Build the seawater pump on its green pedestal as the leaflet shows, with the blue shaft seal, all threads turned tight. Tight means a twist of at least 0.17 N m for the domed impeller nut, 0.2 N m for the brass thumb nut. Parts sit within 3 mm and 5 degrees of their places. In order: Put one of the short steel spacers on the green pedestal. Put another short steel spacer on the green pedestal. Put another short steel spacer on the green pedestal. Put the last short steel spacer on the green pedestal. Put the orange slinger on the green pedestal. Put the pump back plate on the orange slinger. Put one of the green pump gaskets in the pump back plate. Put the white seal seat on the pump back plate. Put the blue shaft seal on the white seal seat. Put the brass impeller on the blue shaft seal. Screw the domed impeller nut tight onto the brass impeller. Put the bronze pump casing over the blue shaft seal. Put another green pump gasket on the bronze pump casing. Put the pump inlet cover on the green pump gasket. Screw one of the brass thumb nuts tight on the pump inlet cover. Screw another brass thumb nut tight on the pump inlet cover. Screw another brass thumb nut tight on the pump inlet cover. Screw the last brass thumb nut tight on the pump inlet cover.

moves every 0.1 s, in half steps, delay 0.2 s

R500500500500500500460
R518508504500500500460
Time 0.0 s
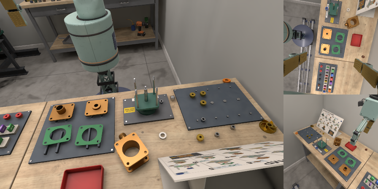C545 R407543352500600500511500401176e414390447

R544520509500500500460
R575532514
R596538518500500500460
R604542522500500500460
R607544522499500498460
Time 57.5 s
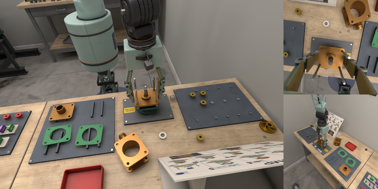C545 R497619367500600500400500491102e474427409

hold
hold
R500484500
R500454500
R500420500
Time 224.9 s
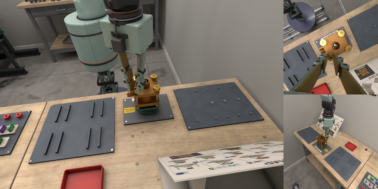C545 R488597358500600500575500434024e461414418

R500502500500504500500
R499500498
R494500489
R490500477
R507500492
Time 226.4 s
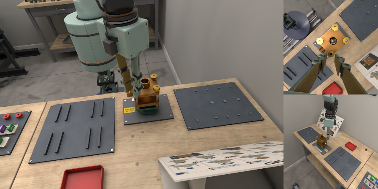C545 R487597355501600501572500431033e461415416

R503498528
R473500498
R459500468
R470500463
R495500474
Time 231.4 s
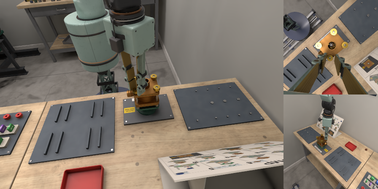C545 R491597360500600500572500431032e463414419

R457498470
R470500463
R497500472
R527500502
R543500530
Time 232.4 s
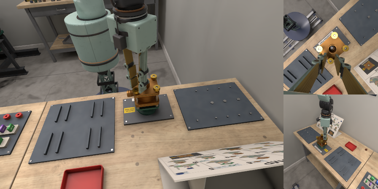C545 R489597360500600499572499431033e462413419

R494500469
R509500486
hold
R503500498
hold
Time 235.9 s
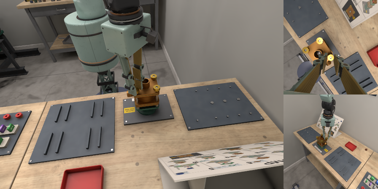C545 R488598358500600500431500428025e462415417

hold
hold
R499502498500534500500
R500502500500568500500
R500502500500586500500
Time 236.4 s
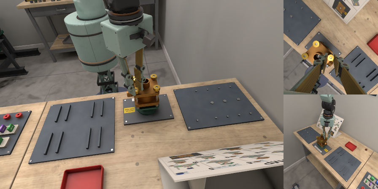C545 R488598358500600500416500445026e462415417

R499500498500586500500
R499500498500586500505
R499500498500564500500
R500500500500530500500
R500500500
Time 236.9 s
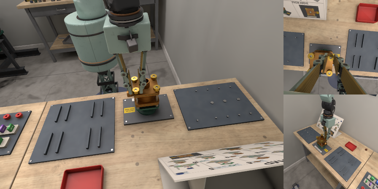C545 R488598358500600500400500506031e462415417

R500500500500500500500
R500486500
R500464503
R499450516500496500500
R498450531500494500500
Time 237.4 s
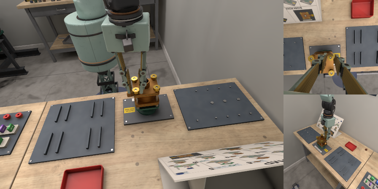C545 R488595358500600500400500509032e461413419

R496468551500494500500
R493488568500492500500
R493510568503492500500
R494528549503492500500
R498538527
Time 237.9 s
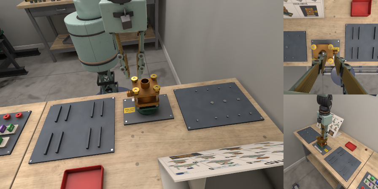C545 R486588371501600499400501503032e459405430

R500538510
R501530502
R500520497
R500510500
R500504500
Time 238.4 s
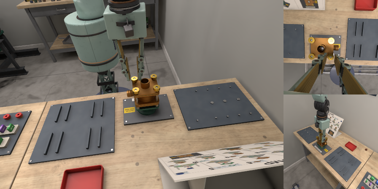C545 R486597375500600500400500501032e462408426

hold
R500500500500500500482
hold
hold
hold
hold
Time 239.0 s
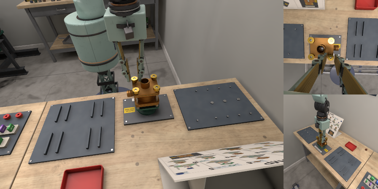C545 R486597375500600500400500501025e462409425

hold
R500500500500506500500
R500500500500536500500
R500500500500566500500
R500500500500584500500
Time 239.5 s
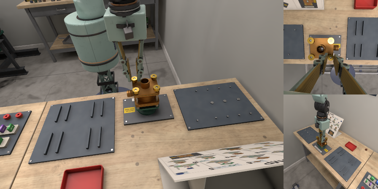C545 R486597375500600500401500511024e462409425

R500500500500588500500
R500500500500588500500
R500500500500586500500
R500500500500586500500
R500500500500578500500
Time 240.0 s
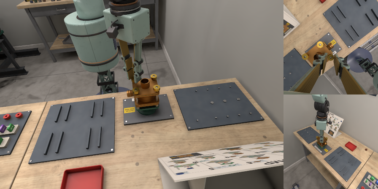C545 R486597375500600500442500581025e462409425

R500500500500550500500
R500500500500522500500
hold
hold
R500500500500502500510
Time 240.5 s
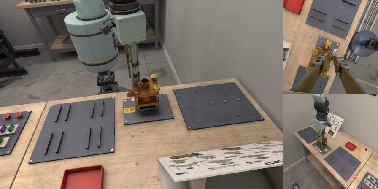C545 R486597375500600500468500595026e462409425

R500500500500502500507
hold
hold
R500496500
R500476500
R503458498500498500500
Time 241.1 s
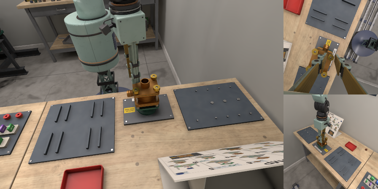C545 R486597375500600500468500595033e462409426

R521452484499494498500
R544464469500490500500
R570482453501488502500
R584496442501486502500
R580514443500486500500
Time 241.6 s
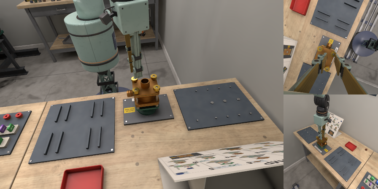C545 R492588371500600500464500593033e463406430

R562528456499486498500
R535538474
R513542490498496497500
R500534500
R498522501
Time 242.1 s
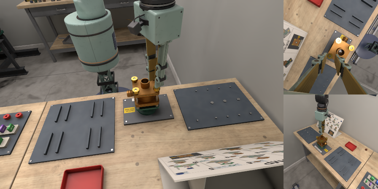C545 R508594360499600501454498589033e473416421

hold
hold
hold
R500502500500500500481
hold
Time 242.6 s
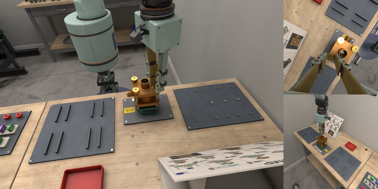C545 R508597360500600500454500589033e473417420

hold
hold
hold
hold
R500498500500506500500
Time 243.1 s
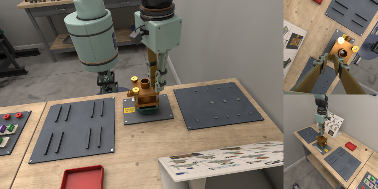C545 R508597360500600500454500589024e473417420

R500498500500534500500
R500498500499566498500
R500498500499584498500
R500500500500586500500
R500500500502586499500
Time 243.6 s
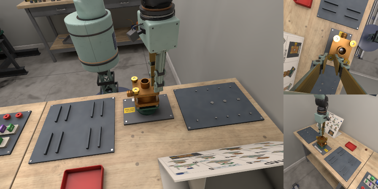C545 R508597360500600499497501600027e473417420

R500500500500586500500
R497500500500586500500
R500500500500580500500
R500500500500554500500
R500500500500524500500
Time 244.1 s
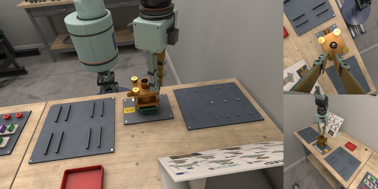C545 R508597360500600500565500576026e473417420

hold
hold
R500500500500500500510
R500500500500500500507
hold
hold
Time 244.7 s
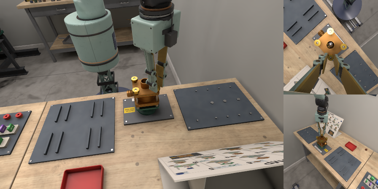C545 R508597360500600500569500573027e473417420

R500486500
R500460500
R496432505500500500540
R490412517500500500540
R481410534501500502540
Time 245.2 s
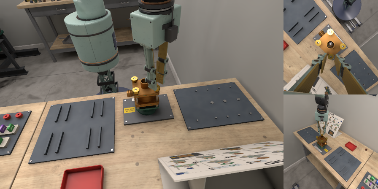C545 R507587361500600499569500573035e471413425

R469418556501500502540
R464438562501500502540
R468458557503500500540
R479476538503500500535
R490492517
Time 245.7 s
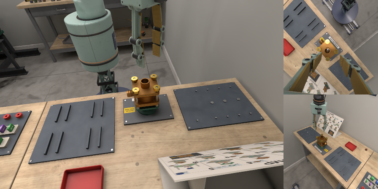C545 R500571373501600498569501573087e461398442

hold
hold
hold
hold
hold
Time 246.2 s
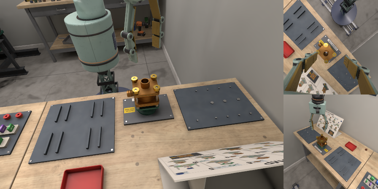C545 R499570375500600499569500573110e460397444

hold
hold
hold
hold
hold
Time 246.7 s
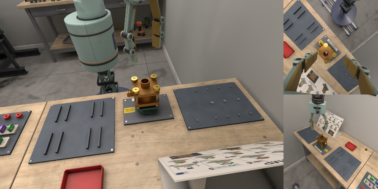C545 R499570375500600500569500573110e460397444

hold
hold
hold
hold
hold
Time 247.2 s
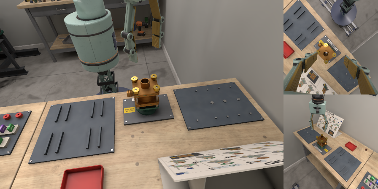C545 R499570375500600500569500573110e460397444

done
